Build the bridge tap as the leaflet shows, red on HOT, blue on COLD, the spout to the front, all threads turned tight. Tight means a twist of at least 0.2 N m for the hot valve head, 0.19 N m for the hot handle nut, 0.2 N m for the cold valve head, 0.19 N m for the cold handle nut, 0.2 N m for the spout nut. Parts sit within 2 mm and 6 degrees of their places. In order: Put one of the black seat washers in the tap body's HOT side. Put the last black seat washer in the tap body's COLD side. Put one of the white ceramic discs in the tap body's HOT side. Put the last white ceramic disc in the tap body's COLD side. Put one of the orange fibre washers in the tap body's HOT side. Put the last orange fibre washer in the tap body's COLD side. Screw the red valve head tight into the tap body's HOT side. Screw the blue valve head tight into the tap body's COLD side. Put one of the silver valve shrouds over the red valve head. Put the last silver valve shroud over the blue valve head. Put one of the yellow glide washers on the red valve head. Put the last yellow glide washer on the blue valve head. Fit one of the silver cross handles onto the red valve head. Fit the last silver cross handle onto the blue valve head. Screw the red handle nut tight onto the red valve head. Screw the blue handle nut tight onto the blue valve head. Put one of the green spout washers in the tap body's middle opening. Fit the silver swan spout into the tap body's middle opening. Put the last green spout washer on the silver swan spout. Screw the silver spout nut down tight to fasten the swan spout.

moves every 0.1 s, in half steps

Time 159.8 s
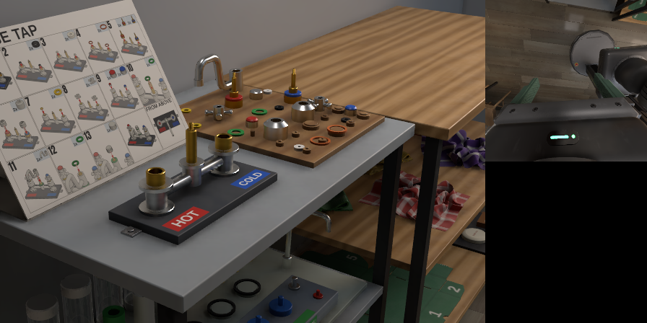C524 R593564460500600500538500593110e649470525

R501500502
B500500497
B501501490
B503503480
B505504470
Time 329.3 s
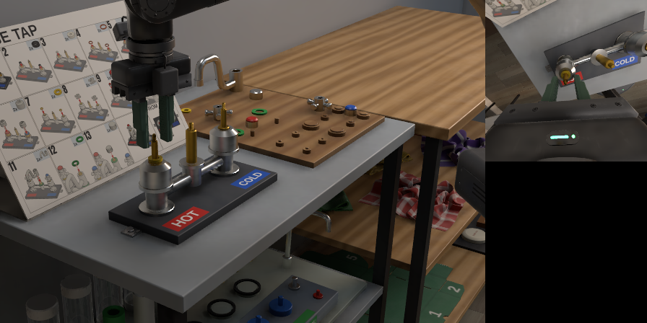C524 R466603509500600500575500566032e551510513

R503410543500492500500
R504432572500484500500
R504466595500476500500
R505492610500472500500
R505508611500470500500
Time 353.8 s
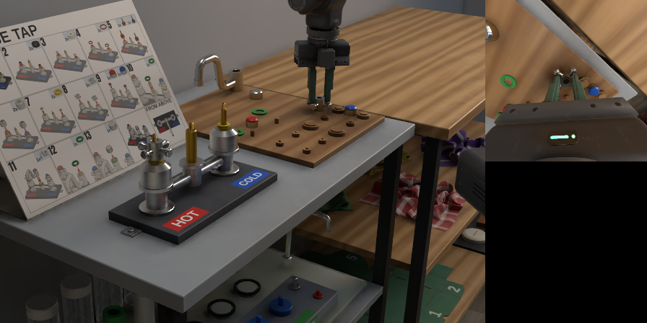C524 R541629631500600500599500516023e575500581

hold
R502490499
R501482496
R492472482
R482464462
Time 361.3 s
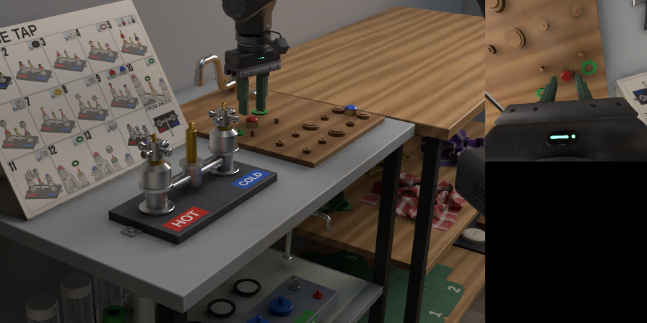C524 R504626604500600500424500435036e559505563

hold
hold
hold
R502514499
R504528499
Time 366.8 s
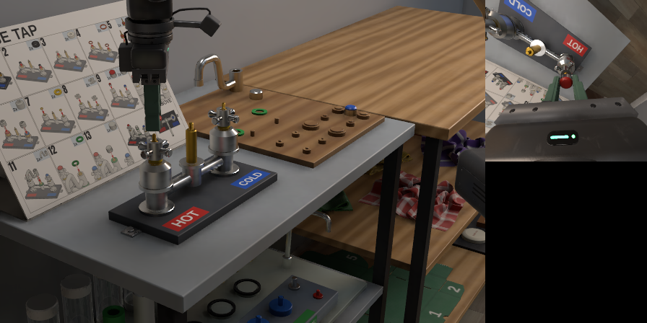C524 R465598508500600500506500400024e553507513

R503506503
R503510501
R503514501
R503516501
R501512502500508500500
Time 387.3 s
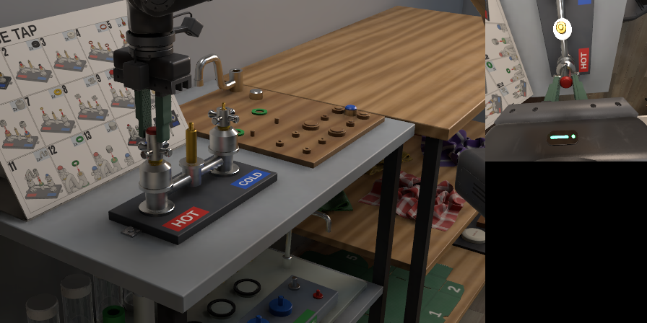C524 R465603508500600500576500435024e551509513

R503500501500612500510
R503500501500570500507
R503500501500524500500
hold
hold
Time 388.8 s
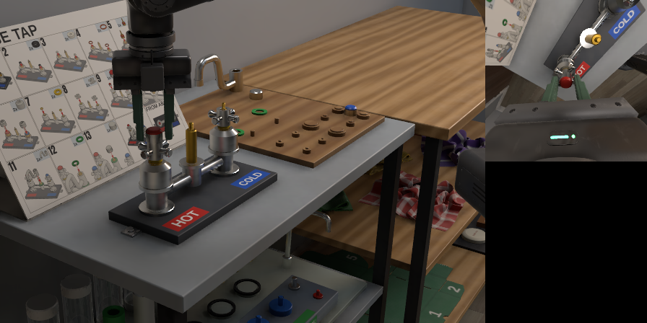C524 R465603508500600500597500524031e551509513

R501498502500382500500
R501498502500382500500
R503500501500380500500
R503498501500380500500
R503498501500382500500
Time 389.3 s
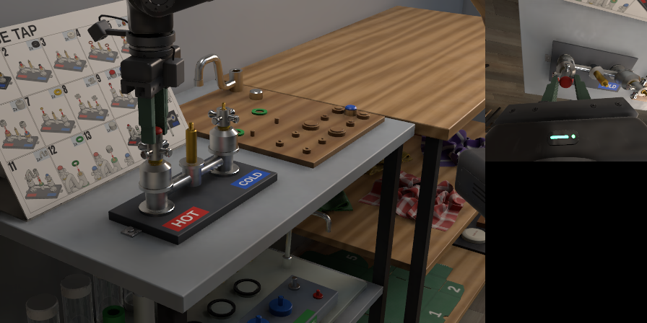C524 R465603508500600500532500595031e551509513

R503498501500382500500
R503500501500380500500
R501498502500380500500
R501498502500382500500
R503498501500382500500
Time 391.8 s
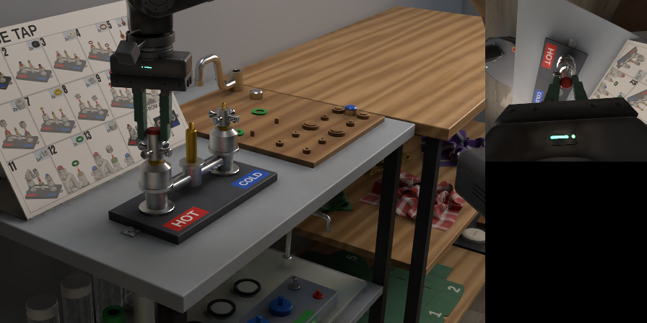C524 R465603508500600500404500527024e551509513

R503498503500620500500
R503498503500620500500
R503498503500620500500
R503498503500618500500
R503498503500618500500
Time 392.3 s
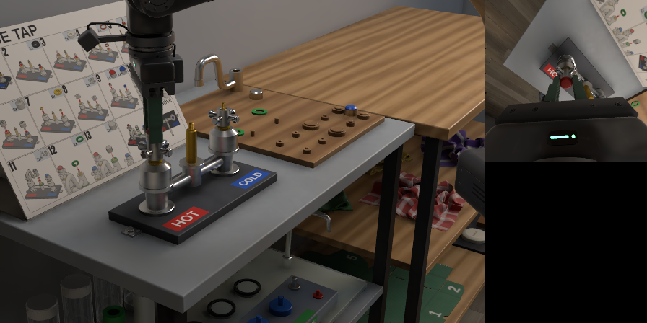C524 R465603508500600500482500598024e551509513

R503498501500620500500
R503498501500620500500
R503498501500620500500
R503498501500620500500
R503500501500620500500
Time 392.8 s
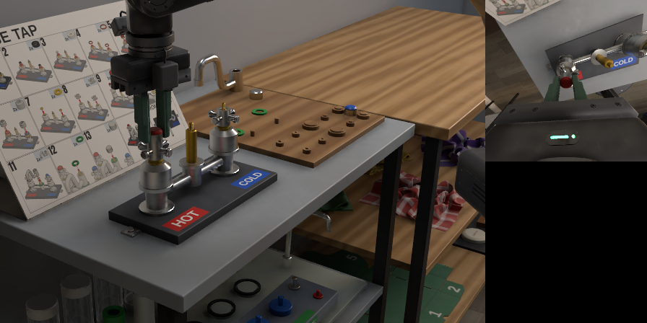C524 R465603508500600500581500558024e551509513

R503500501500618500500
R503500501500618500500
R503500501500620500500
R503500501500620500500
R503498501500612500500
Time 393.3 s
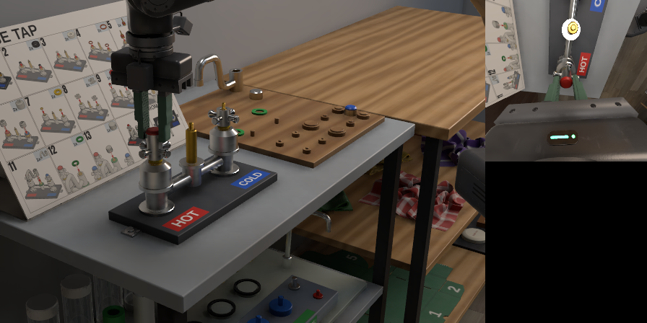C524 R465603508500600500588500453024e551509513

R503498501500570500500
R503498501500526500500
hold
hold
R503498501500514500500
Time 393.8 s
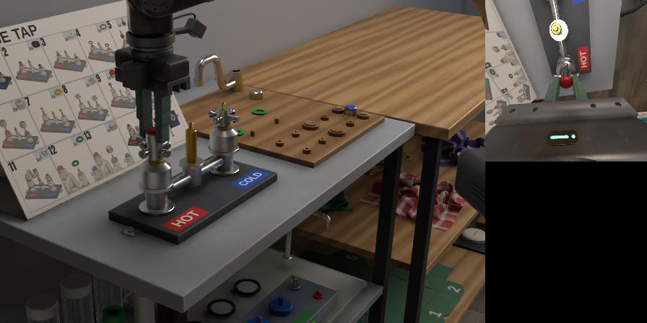C524 R465603508500600500576500435024e551509513

R503498501500524500500
R503498501500518500500
hold
hold
R500498500500514500500
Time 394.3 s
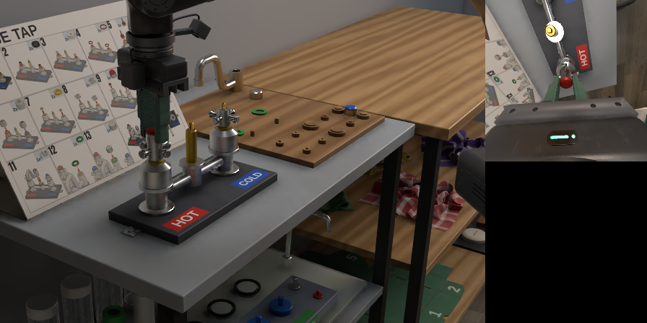C524 R465603508500600500569500427025e551509513

R500498500500524500500
hold
R503498501499506503500
hold
R503500501500502500500
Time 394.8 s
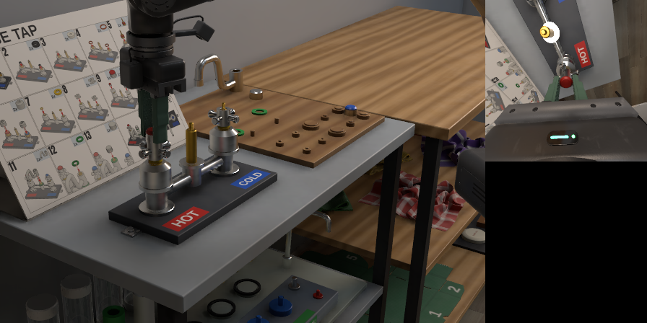C524 R465603508500600500561500421024e551509513

hold
hold
R503500501500512500500
R503500501500522500500
R503498501500518500500
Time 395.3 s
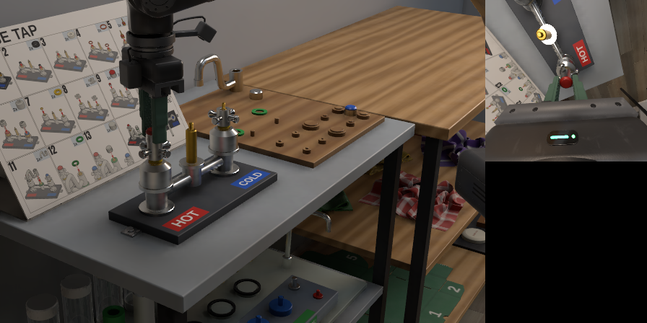C524 R465603508500600500554500416024e551509513

hold
hold
R503498501500512500500
R503498501500522500500
R503498501500518500500
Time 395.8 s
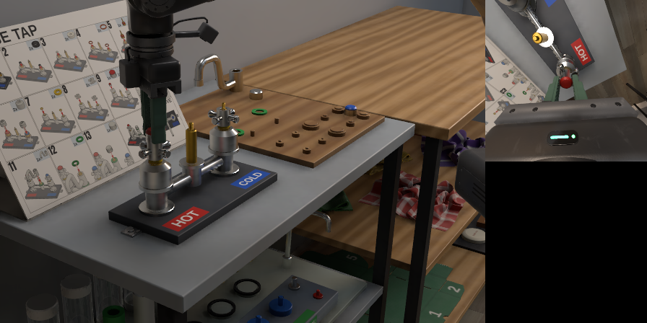C524 R465603508500600500544500410024e551509513

hold
hold
R501498502500502500510
R501498502500502500507
hold
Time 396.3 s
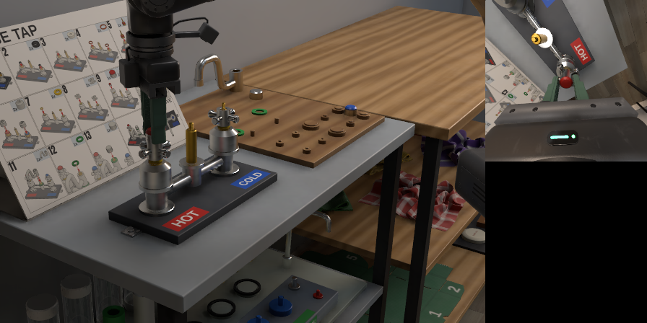C524 R465603508500600500543500410034e551509513

hold
R503500501500492500500
R503500501500452500500
R503498501500408500500
R503498501500388500500
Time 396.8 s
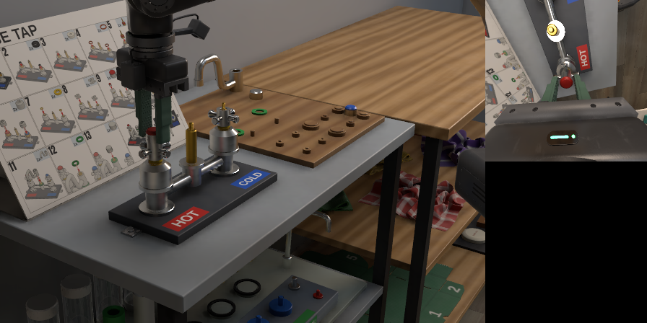C524 R465603508500600500578500438031e551509513

R503498501498386501500
R502500499498386501500
R501498502500384500500
R503498501500384500500
R503498501500392500469
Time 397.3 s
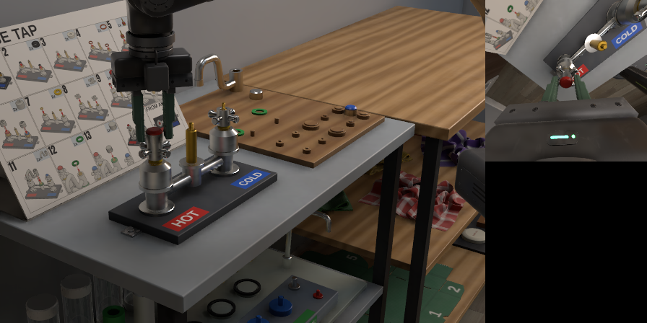C524 R465603508500600500592500540031e551509513

R503500501500432500500
R501500502500476500500
R503498501
R503498501500508500500
R503498501500548500500
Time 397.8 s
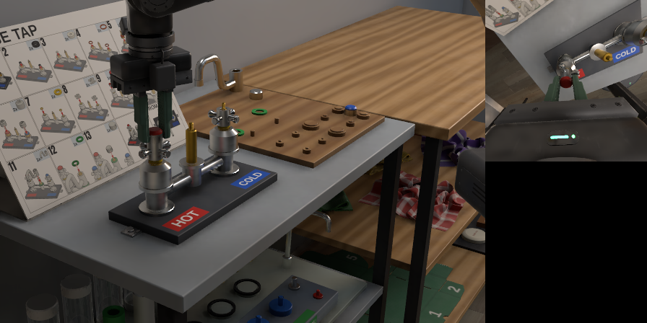C524 R465603508500600500586500552025e551509513

R503498501500592500500
R503498501500614500500
R503498501500618500500
R503500501500616500500
R503500501500608500500
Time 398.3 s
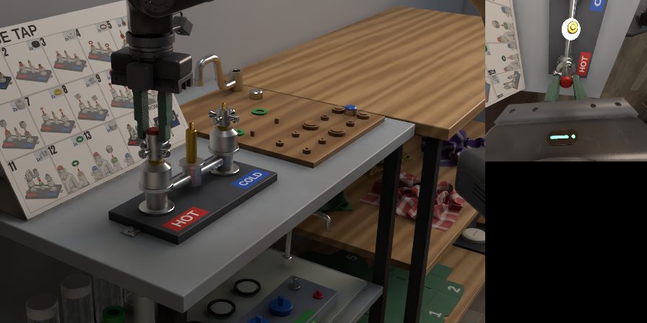C524 R465603508500600500588500453025e551509513

R503500501500570500500
hold
R503498501500506500500
hold
hold
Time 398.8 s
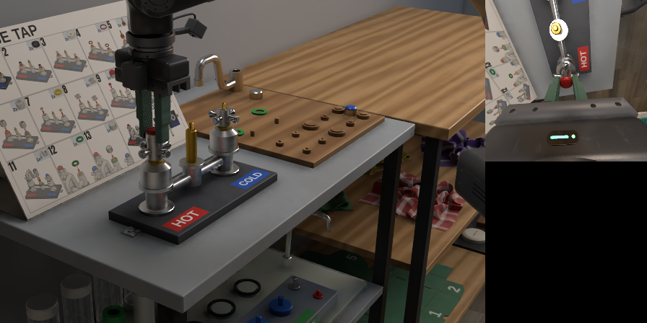C524 R465603508500600500577500436024e551509513

R503498501500514500500
R503498501500524500500
R503498501500518500500
hold
hold
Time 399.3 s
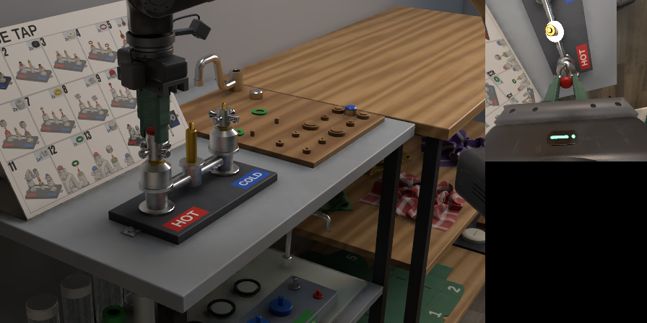C524 R465603508500600500569500428025e551509513

R503498501500512500500
R503498501500524500500
R503498501500518500500
hold
hold
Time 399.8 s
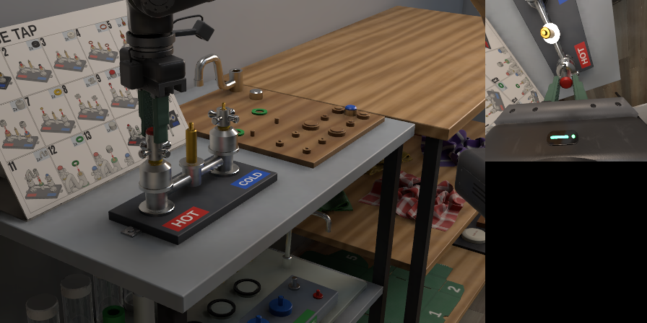C524 R465603508500600500561500421024e551509513

R501498502500526500500
R501498502500546500500
R501500502500534500500
hold
hold
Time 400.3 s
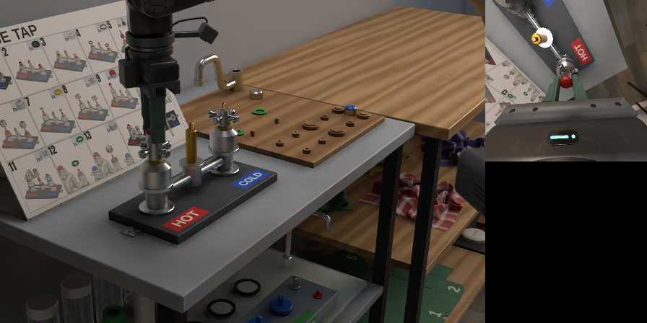C524 R465603508500600500543500410024e551509513

R503500501501502502510
R503500501501502502507
hold
hold
hold
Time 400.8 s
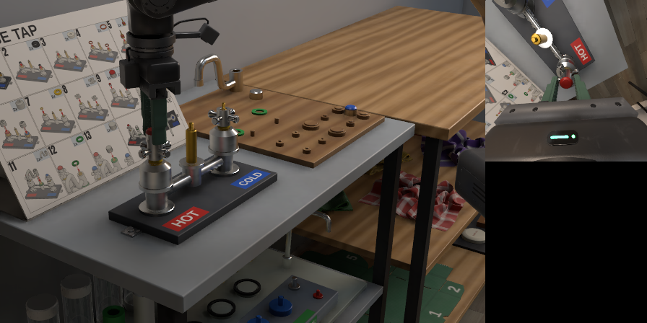C524 R465604508500600500542500409031e551509513

hold
R501498502498500501517
hold
R501498502500500500500
hold
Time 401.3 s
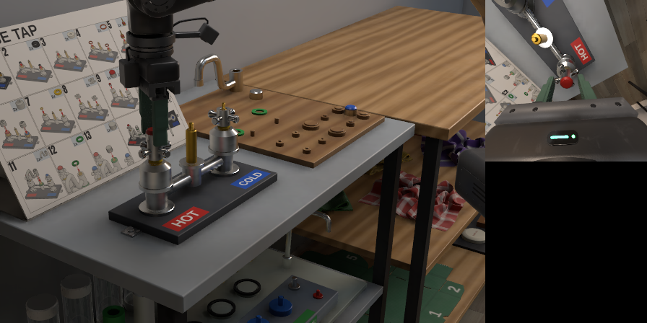C524 R465603508500600500542500409048e551509513

R502498499
hold
R503498501500494500500
R503498501500460500500
R503498501500420500500
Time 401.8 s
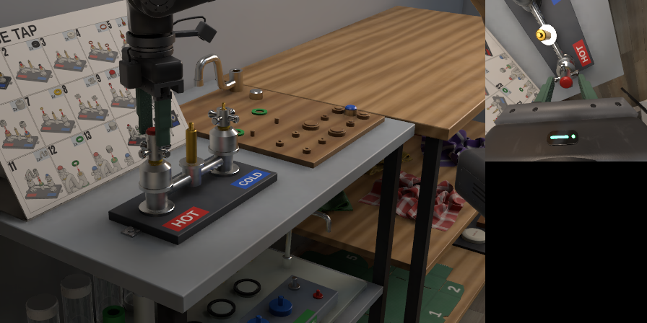C524 R465603508500600500560500420048e551509513

R503498501500398500500
R501500502500390500500
R501500502500392500500
R503500501500404500500
R503508501500442500500
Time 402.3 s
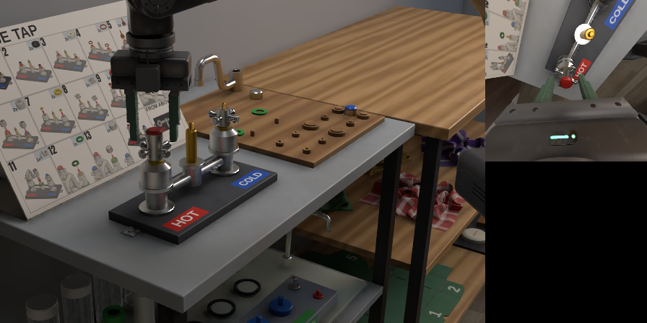C524 R465604508500600500600500501048e551509513

R503518501
R503526501
R503522501498500501460
R503512501498500501460
R503504501500500500460
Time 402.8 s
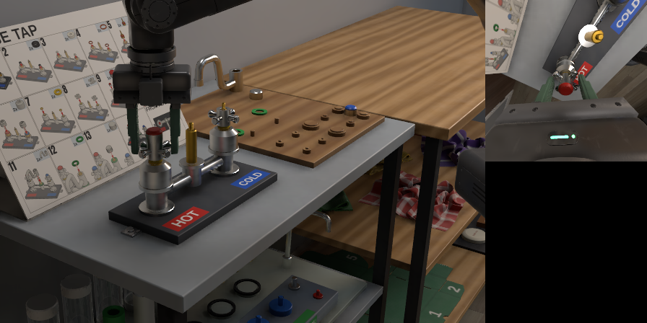C524 R465609508500600500600500504040e550511513

hold
R503498501500500500467
hold
hold
R503498501500502500500
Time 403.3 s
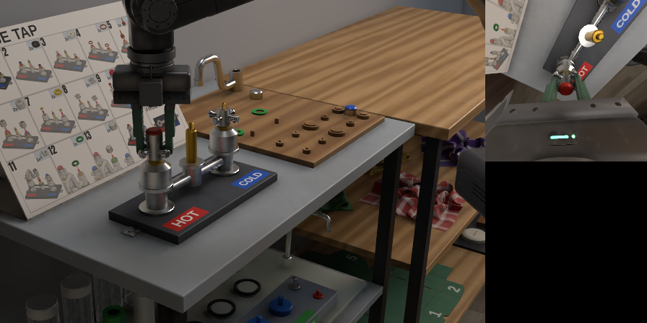C524 R465609508500600500600500505032e550511513

hold
R503498501500504500500
hold
R503498501500504500500
R503498501500506500500
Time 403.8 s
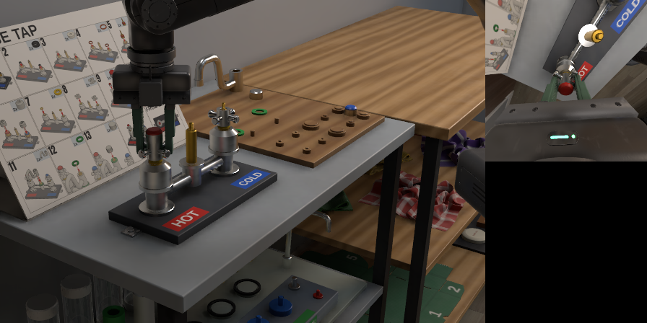C524 R465609508500600500600500504032e550511513

hold
R503498501500506500500
hold
R503498501500506500500
R503498501500506500500
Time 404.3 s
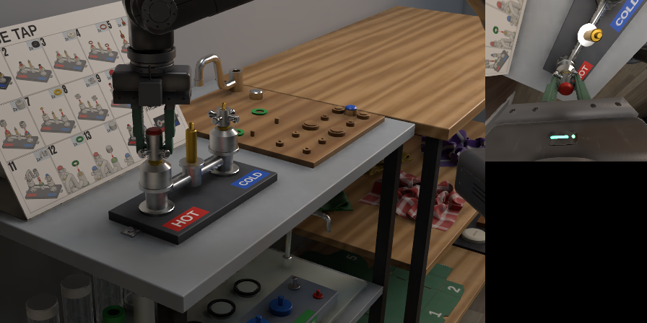C524 R465609508500600500600500501032e550511513

R503498501500506500500
R503498501500506500500
R503498501500506500500
R503498501500506500500
R503498501500508500500
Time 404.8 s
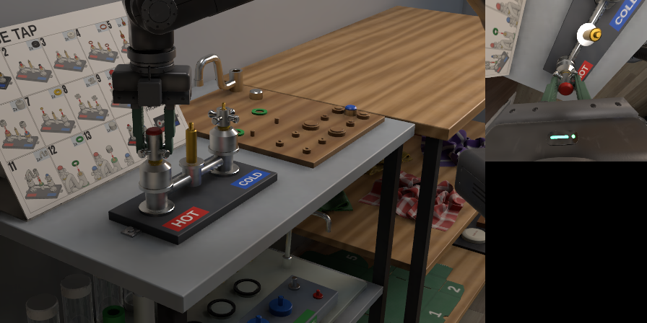C524 R465609508500600500600500499032e550511513

hold
R503498501500506500500
R503498501500506500500
R503498501500506500500
R503498501500506500500
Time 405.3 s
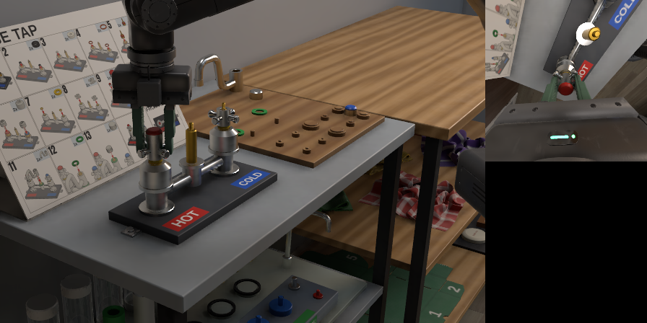C524 R465609508500600500600500497032e550511513

hold
hold
R503498501500504500510
R503498501500504500508
hold
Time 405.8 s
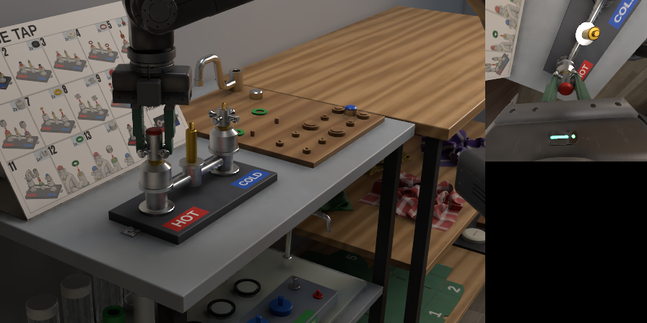C524 R465609508500600500600500496032e550511513

hold
hold
hold
R501494502
R501484502
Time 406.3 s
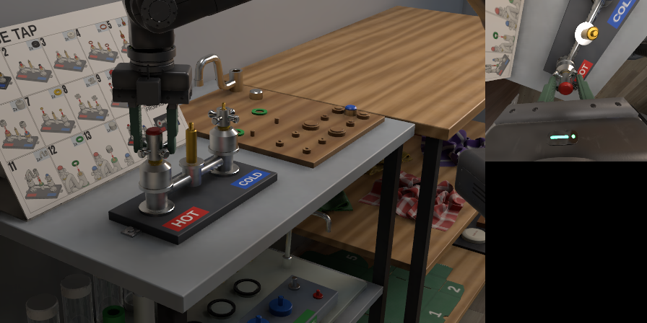C524 R465608508500600500600500495040e550511513

R501476502
R503472501
R503478501500518500500
R502490499500552500500
R500498500500580500500
